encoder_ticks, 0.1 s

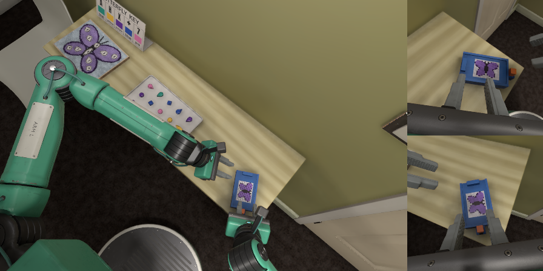R joints 52 45 -56 137 -136 84 46, 506 -118 145, 57 32 -76, 49 -87 0, 34. L joints 93 37 -102 117 -114 39 30, 559 -3 137, 34 -61 -72, -88 -48 0, 31. Torso joints 585. Base. Camera 355 -78 1006, 26 23 -94, 66 -75 0
2636,2560,1415,3602,497,3009,2577,34,3106,2473,882,3378,756,2489,2388,31,585,0,0,2048

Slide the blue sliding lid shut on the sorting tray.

done
